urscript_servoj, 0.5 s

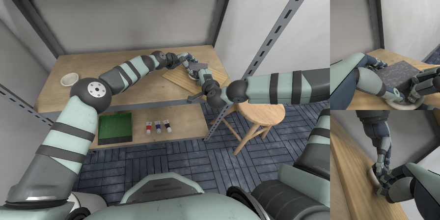R joints 122 47 39 123 16 61 -42, 575 -217 25, 58 -3 -81, 81 -5 58, 2, tips 14 33 104, 20 47 105, 4 48 105, -10 52 102. L joints 99 -9 52 43 -4 -19 -7, 635 -206 47, -17 -72 -67, -91 37 -16, 64, tips 13 -1 106, 18 -79 107, 3 -76 106, -11 -77 103. Torso joints 324. Camera 124 -10 480, 55 -6 -83, -12 -99 0
servoj([2.1363, 0.8197, 0.6723, 2.1487, 0.2853, 1.0686, -0.7392]) # right
rq_move(248) # right
set_thumb([0.014, 0.033, 0.104]) # right
set_index([0.020, 0.047, 0.105]) # right
set_middle([0.004, 0.048, 0.105]) # right
set_ring([-0.010, 0.052, 0.102]) # right
servoj([1.7208, -0.1585, 0.8992, 0.7499, -0.0779, -0.3351, -0.1183]) # left
rq_move(52) # left
set_thumb([0.013, -0.001, 0.106]) # left
set_index([0.018, -0.079, 0.107]) # left
set_middle([0.003, -0.076, 0.106]) # left
set_ring([-0.011, -0.077, 0.103]) # left
set_torso([0.324])

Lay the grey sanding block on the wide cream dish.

servoj([2.1322, 0.8186, 0.6717, 2.1482, 0.2869, 1.0645, -0.7374]) # right
rq_move(255) # right
set_thumb([0.015, 0.054, 0.094]) # right
set_index([0.017, 0.033, 0.099]) # right
set_middle([0.003, 0.041, 0.101]) # right
set_ring([-0.010, 0.049, 0.101]) # right
servoj([1.8576, -0.0109, 0.9021, 0.9491, -0.0804, -0.3347, -0.0997]) # left
rq_move(24) # left
set_thumb([0.013, 0.004, 0.106]) # left
set_index([0.018, -0.085, 0.106]) # left
set_middle([0.003, -0.082, 0.106]) # left
set_ring([-0.011, -0.084, 0.102]) # left
